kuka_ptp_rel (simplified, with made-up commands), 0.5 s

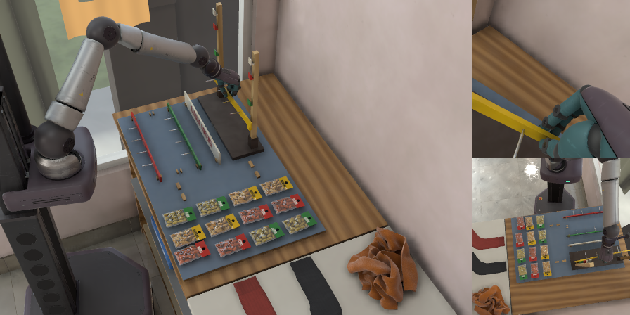R joints -51 54 -32 74 22 23 11, 643 338 169, 1 0 -100, 98 18 1, 1, tips 15 38 125, 25 53 126, 6 55 125, -10 43 56, -22 41 51. Torso joints 732. Base. Camera 360 -1272 1501, 14 69 -72, 98 -18 1

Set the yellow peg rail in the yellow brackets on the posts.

PTP_REL {A1 -0.06, A2 3.94, A3 -2.17, A4 -4.28, A5 0.24, A6 0.80, A7 3.82}
GRIP(0.1)
